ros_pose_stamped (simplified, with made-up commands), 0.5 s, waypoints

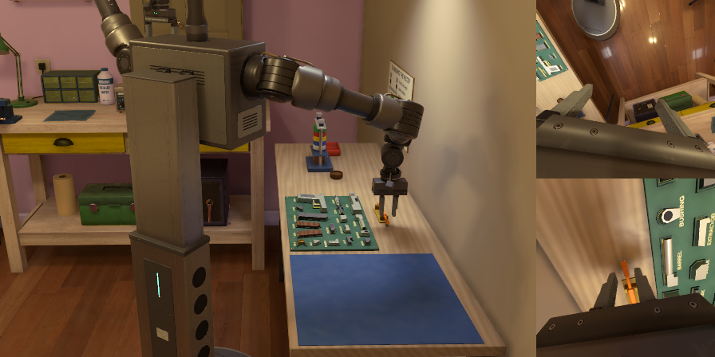R 510 -422 49, 1 0 -100, -55 84 0, 31. L 366 429 578, 0 0 -100, 0 100 0, 110. Base. Camera -1204 -1049 863, 78 51 -36, 54 -84 0
right_pose: {position: {x: 0.5099, y: -0.4222, z: 0.0494}, orientation: {x: -0.285, y: 0.958, z: -0.001, w: 0.003}}
right_gripper: {position: 0.0305}
left_pose: {position: {x: 0.3662, y: 0.4292, z: 0.5776}, orientation: {x: 0.001, y: 1.000, z: 0.001, w: 0.001}}
left_gripper: {position: 0.1100}
base: {forward: 0.0000, left: 0.0000, turn_left: 0.000}

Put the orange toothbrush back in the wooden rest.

right_pose: {position: {x: 0.4981, y: -0.3880, z: 0.1302}, orientation: {x: -0.286, y: 0.958, z: 0.000, w: -0.002}}
left_pose: {position: {x: 0.3657, y: 0.4292, z: 0.5777}, orientation: {x: 0.001, y: 1.000, z: 0.001, w: 0.001}}
base: {forward: 0.0000, left: -0.0001, turn_left: 0.000}
